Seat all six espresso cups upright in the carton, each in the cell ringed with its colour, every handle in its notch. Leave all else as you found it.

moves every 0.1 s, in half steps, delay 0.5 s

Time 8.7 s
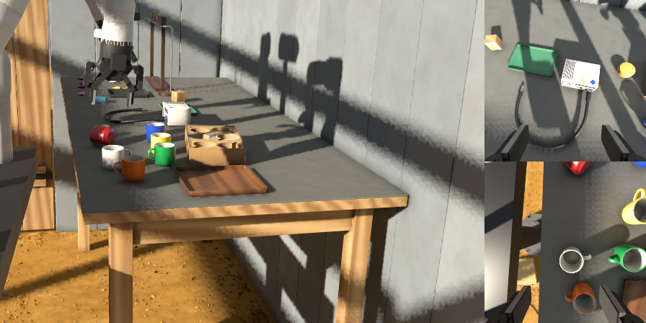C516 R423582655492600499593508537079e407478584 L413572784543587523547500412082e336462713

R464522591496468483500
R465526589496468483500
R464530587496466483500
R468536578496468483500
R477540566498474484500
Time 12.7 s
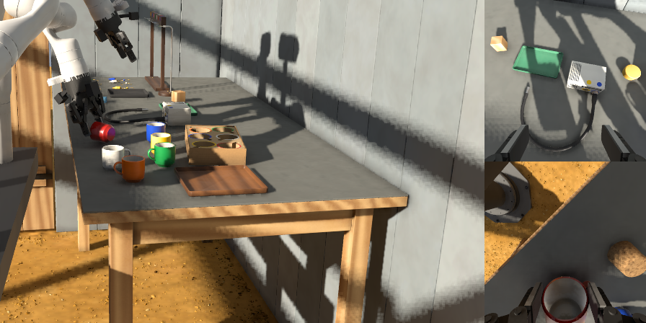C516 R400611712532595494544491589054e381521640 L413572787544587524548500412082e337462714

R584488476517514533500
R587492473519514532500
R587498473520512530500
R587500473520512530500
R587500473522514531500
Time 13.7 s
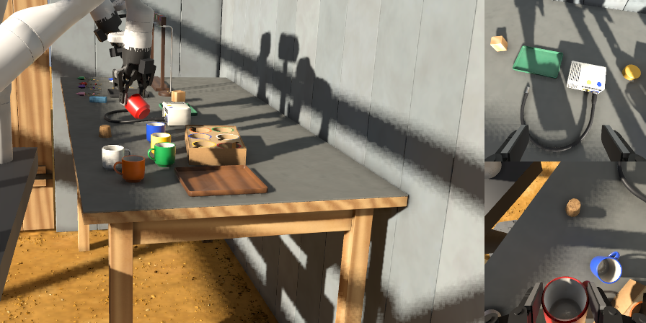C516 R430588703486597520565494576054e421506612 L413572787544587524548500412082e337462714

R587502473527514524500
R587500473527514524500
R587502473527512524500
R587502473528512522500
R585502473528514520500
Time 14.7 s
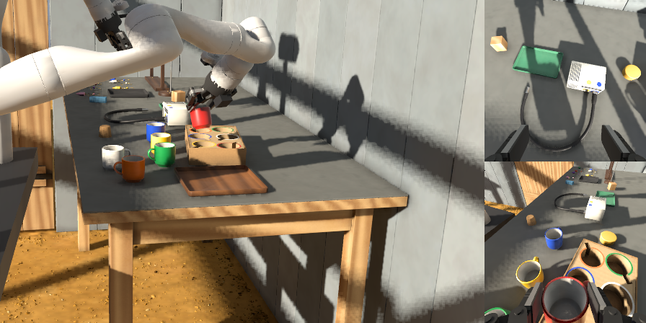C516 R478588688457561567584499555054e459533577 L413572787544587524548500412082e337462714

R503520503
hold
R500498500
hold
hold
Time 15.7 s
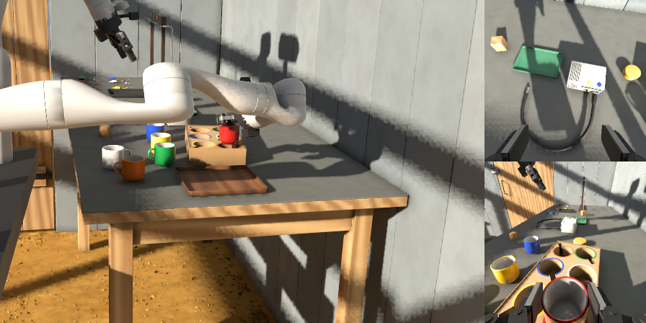C516 R496595682459535584590500544054e467557568 L413572787544587524548500412082e337462714

R500526500
R500530500
R500530500
R500526500
R500520500
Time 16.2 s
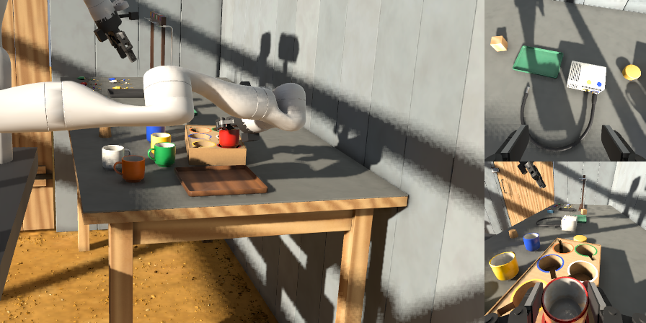C516 R497598682459535584590500544054e467558568 L413572787544587524548500412082e337462714

R500516500
hold
R500504500
hold
R500504500500500500500
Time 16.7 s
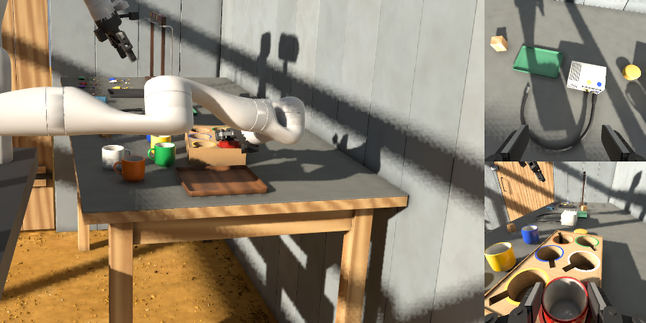C516 R497606682459535584590500544054e467563569 L413572787544587524548500412082e337462714

R500504500500500500518
hold
hold
hold
hold
hold
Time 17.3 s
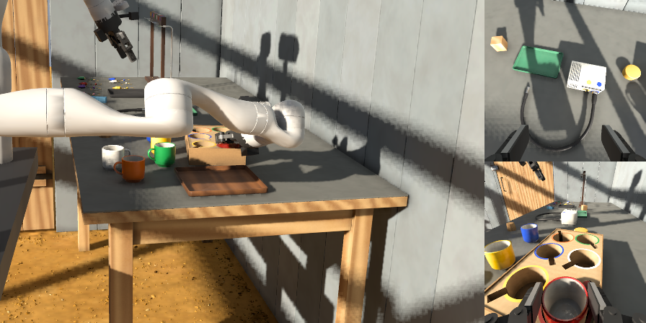C516 R497607682458534584590500544054e467565569 L413572787544587524548500412082e337462714

R501496498 L501502498500498500500
R500482500500502500500 L506506485499494502500
R500466500497504501500 L514512471498490504500
R502456496496506500500 L517514464498490504500
R504462491494508500500 L516514466498488504500
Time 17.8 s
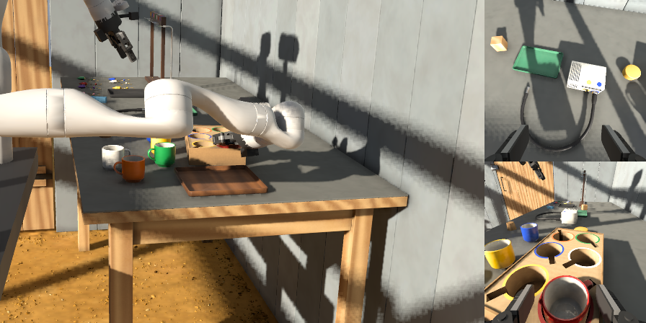C516 R496608682458534584590500544072e467565570 L413572787544587524548500412082e337462714

R507466483494510500500 L516510466498488504500
R505464483493512501500 L516512466498490504500e508500490
R502464484493512501500 L516512468498490504500e513500490
R504468480494512500500 L516514466498488504500e515500491
R508474471494512500500 L518516462498486504500e519502491
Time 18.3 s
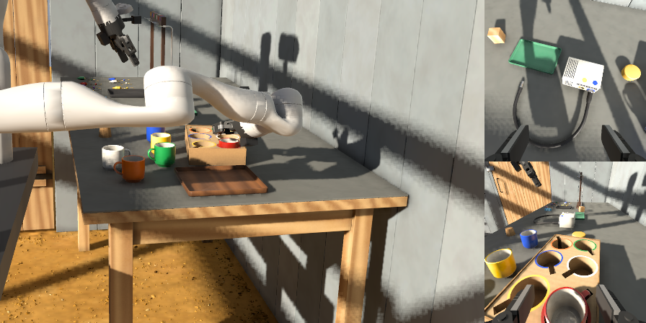C516 R497600682461536585591501541072e468558566 L415574781540588526554500416082e337462713

R511476463493514501500 L518516462497486503500e522502490
R510478461491514501500 L518516462497488503500e524502488
R509480458491514501500 L518516462497488503500e528504484
R513480447491516501500 L524520452496484505500e539506475
R517482433488520502500 L528524442495480507500e550508462
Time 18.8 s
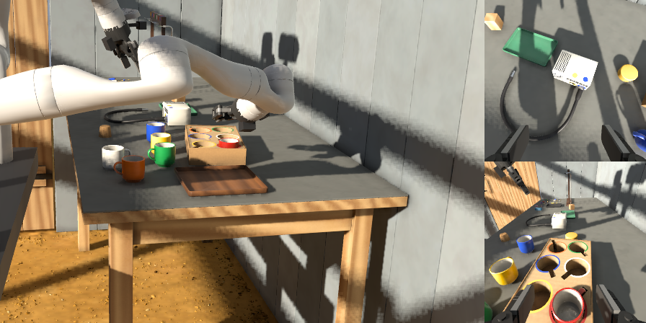C516 R498592677470541586595504531072e467543555 L419577772535589528562500422082e339462711

R518482425487522501500 L532526433495478507500e557514450
R520482415484526502500 L536530424493474506500e562518444
R523480408482528501500 L542534416491472505500
R522478410485526500500 L541536413491472505500
R515484426487522501500 L539534417491472505500
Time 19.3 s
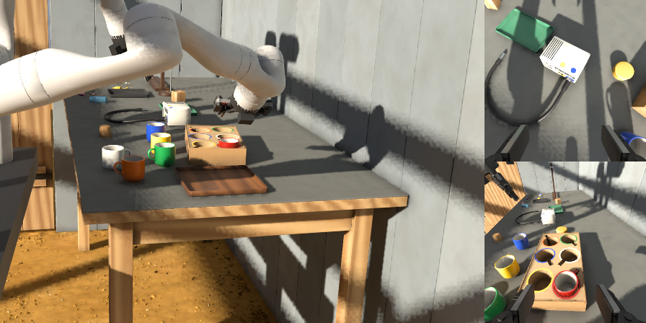C516 R501585663483548586599507515072e462529542 L425583759527592529574499433082e347462706

R514490441488518502500 L537532422491476505500
R510490461491512501500 L531530435492478503500
R503496482 L523524449493484501500
L515518465495490502500
L508508486
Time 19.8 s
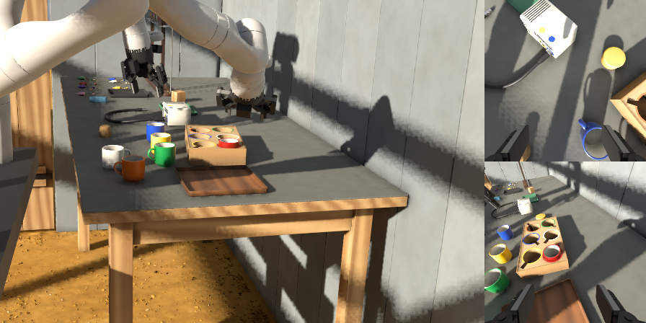C516 R506580640503560580599509490072e450508527 L436591737515595528589500454082e364468691

hold
L499498502
R500500500
L499504502
L502518505498498499500
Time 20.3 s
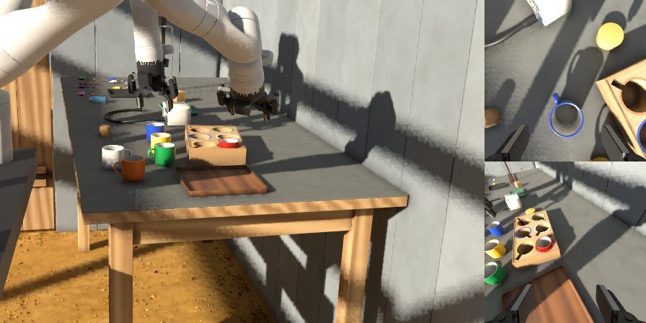C516 R508579633509564576598509482072e444501525 L442598722508596525595500469082e375475681

L502534510
L502540510
L502536505
L501528503
L499518502
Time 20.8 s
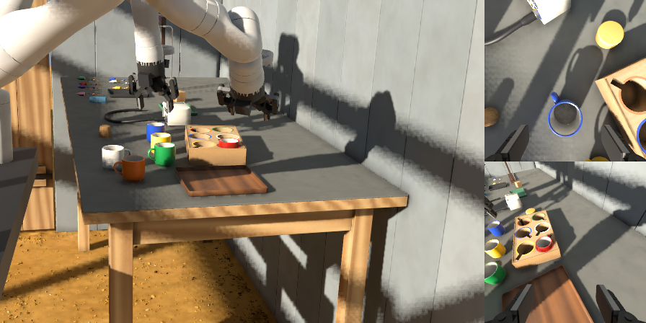C516 R508579633509564576598509482072e444501525 L442599723508597525595500469082e375475681

hold
L500502500
hold
hold
L500500500500500500460
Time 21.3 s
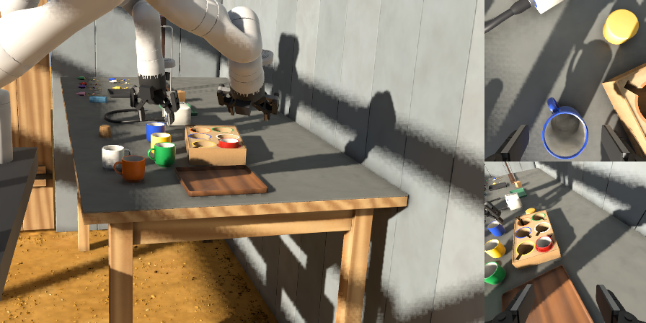C516 R508579633509564576598509482072e444501525 L443608724508597524595500470082e382479681

L500500500500500500460
L500500500500500500460
hold
L500500500500500500465
hold
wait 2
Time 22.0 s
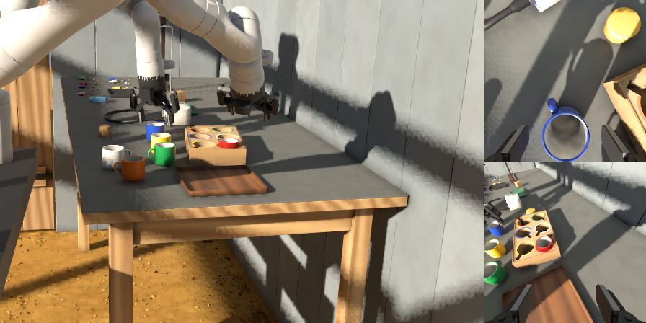C516 R508579633509564576598509482072e444501525 L443608725508597524595500470080e382479681

L500492500
L500472500
L503454499500504500500
L501452498500516500500
L500460500500528500500
L502468501500534500500
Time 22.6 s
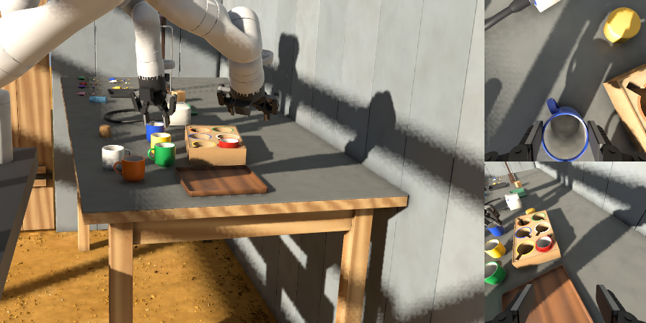C516 R508579633509564576598509482072e444501525 L443608725508597524595500470053e382479681

L504474500500536500500
L506476496500536500500
L508476492500538500500
L511478494500538500500
L514480493500536500500
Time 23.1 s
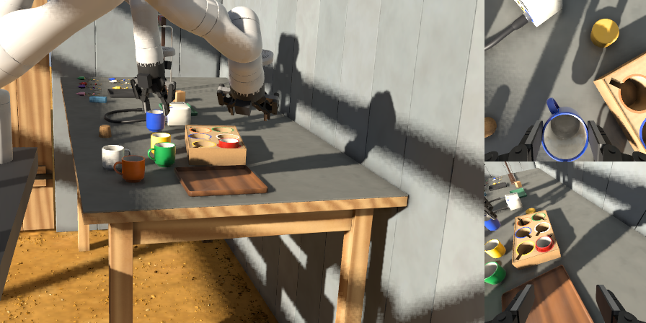C516 R508579633509564576598509482072e444501525 L443598724511597523591499459053e375474685

L517484490500536500500
L518486488498538499500
L520490489498538499500
L521492487498536499500
L521494485500536500500
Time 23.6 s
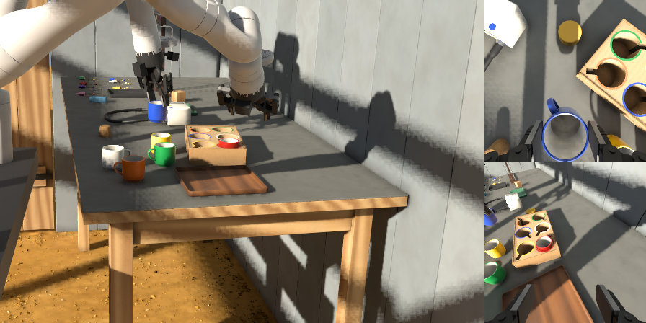C516 R508579633509564576598509482072e444501525 L445592723518597518571500429053e368469692

L521496487500538500500
L523498486498538499500
L523498486498536499500
L521500487500536500500
L521500487499538497500
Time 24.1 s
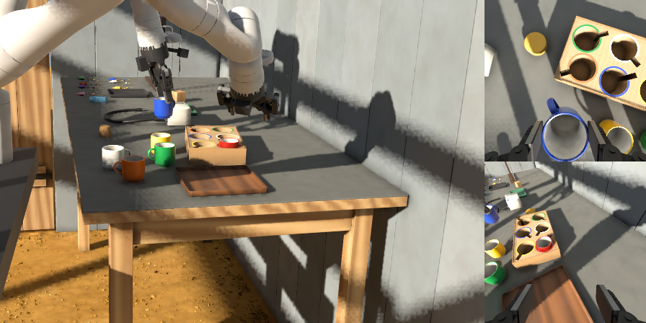C516 R508579633509564576598509482072e444501525 L450588720523597510541500409053e367468698

L521500487498538499500
L522498488500536500500
L523500486500536500500
L521500485498538499500
L521500487498538499500
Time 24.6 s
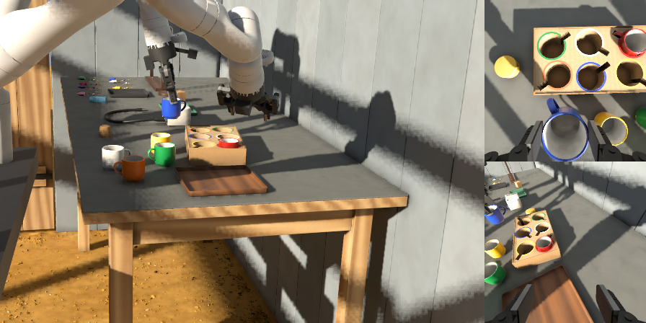C516 R508579633509564576598509482072e444501525 L456588716525597502506500400053e370469703

L521500487500536500500
L521500487500536500500
L521498487500538500500
L521500487500538500500
L521502485497536501500
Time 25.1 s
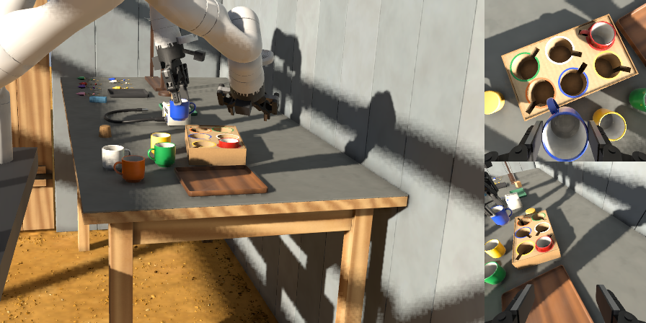C516 R508579633509564576598509482072e444501525 L462588712524597492470500405053e375471709

L521504487497536501500
L522504490500536500500
L521506487500538500500
L519508486500538500500
L517514490500536500500
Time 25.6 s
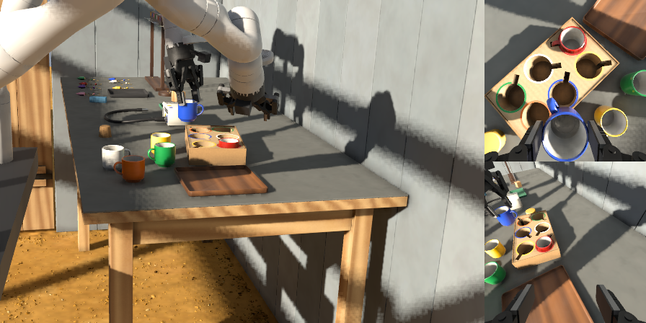C516 R508579633509564576598509482072e444501525 L468588708520597484438500422053e382475714

L515514489500536500500
L511516494500532500500
L506518496500528500500
L503520497498520499500
L501518498498512499500
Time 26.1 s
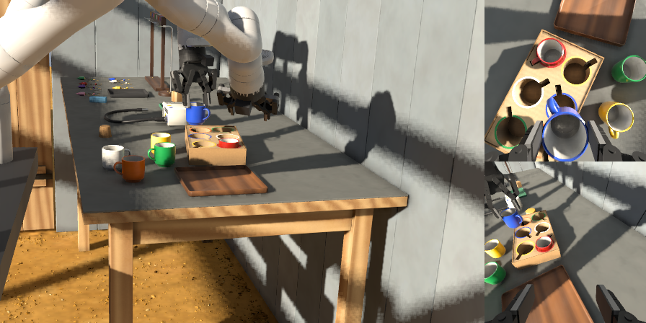C516 R508579633509564576598509482072e444501525 L473589705513597478414500449053e391481719

L502510501500504500500
hold
L500498500
hold
L500500500
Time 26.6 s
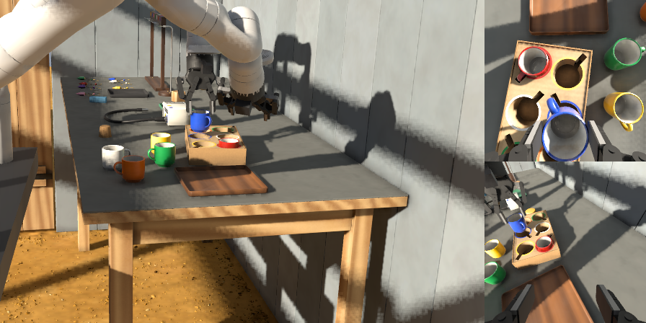C516 R508579633509564576598509482072e444501525 L476594703506597475403500475053e398487723

L500506500
L500512500
L498520499
L500524500
L499528502
L499530502
